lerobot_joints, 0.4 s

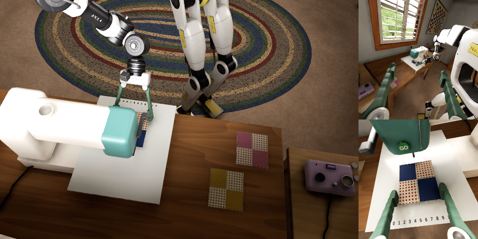R joints 19 80 -91 122 61 -59 -95, 238 -592 94, 47 -46 -75, -70 -71 0, 117. L joints 79 46 -40 110 -60 38 -109, 458 92 563, -19 -95 -26, -98 17 9, 124. Torso joints 545. Camera 749 -804 985, -38 33 -86, 60 80 4
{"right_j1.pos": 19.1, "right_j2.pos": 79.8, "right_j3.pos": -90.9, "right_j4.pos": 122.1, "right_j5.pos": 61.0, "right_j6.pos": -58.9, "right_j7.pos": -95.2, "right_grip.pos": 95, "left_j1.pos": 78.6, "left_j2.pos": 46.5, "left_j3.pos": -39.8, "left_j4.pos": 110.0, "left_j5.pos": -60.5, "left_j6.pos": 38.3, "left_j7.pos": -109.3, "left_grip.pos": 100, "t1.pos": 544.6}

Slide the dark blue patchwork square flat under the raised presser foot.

{"right_j1.pos": 22.5, "right_j2.pos": 83.7, "right_j3.pos": -87.7, "right_j4.pos": 119.4, "right_j5.pos": 43.0, "right_j6.pos": -57.7, "right_j7.pos": -80.5, "right_grip.pos": 87, "left_j1.pos": 78.7, "left_j2.pos": 46.4, "left_j3.pos": -39.8, "left_j4.pos": 110.0, "left_j5.pos": -60.5, "left_j6.pos": 38.2, "left_j7.pos": -109.3, "left_grip.pos": 100, "t1.pos": 544.6}
